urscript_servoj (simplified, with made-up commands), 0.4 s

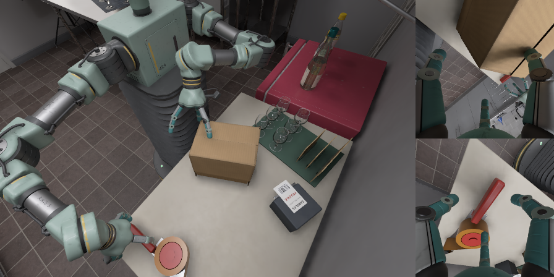R joints 96 81 -107 87 -111 94 65, 400 -559 87, -1 9 -100, -2 100 9, 104, tips 0 -60 146, 52 30 147, -52 30 146. L joints 83 -1 -77 121 -149 110 76, 344 -160 198, 22 -40 -89, 96 -5 26, 142, tips 0 83 146, 71 -41 147, -71 -41 146. Torso joints 405. Base. Camera 667 -441 754, -37 41 -83, 80 60 -6
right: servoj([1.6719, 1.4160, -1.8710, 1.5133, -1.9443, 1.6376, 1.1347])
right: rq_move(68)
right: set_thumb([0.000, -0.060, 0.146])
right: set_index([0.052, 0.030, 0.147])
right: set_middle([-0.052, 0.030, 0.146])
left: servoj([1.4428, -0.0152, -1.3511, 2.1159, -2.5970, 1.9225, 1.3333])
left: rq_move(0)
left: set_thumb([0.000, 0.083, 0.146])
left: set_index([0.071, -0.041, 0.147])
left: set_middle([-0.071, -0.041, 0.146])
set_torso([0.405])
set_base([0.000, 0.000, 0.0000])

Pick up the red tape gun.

right: servoj([1.6455, 1.4023, -1.9261, 1.4999, -1.8939, 1.5276, 1.1709])
left: servoj([1.4179, -0.0100, -1.3445, 2.0884, -2.5579, 1.9135, 1.3102])
left: rq_move(15)
left: set_thumb([0.000, 0.065, 0.152])
set_base([0.000, 0.000, -0.0001])
